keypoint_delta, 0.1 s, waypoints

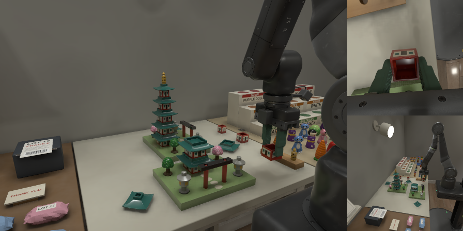R 269 255 572, 1 100 0, 33 -1 -95, 37. Base. Camera 333, 0 26 96, 100 2 0

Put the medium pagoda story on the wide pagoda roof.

R419448501503501493497501505
